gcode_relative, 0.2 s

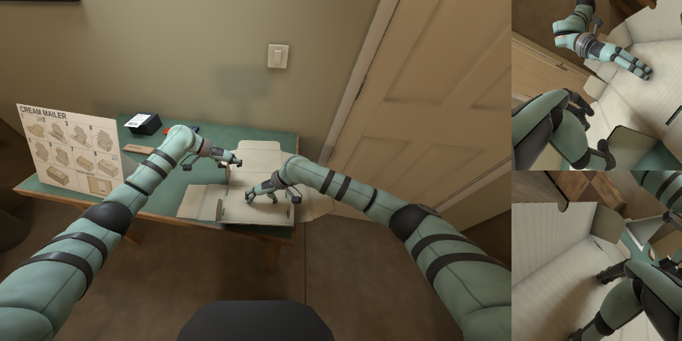R 479 -21 13, 1 3 -100, 5 100 3, 81, tips 12 -8 102, 18 88 105, 3 90 105. L 592 91 75, 19 -24 -95, 10 97 -23, 25, tips 12 -15 89, 13 -68 92, 5 -37 62. Base. Head 0 40. Camera 146 0 554, 67 0 -74, 0 -100 0

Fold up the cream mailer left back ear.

T1 G91 G1 X0.1 Y-0.4 Z-0.1 A0.0 B0.0 C0.0 S80.4
T2 G91 G1 X-1.0 Y-24.5 Z-7.6 A0.0 B0.0 C0.0 S28.3
T2 M100 (thumb) 0.5 0.7 0.9
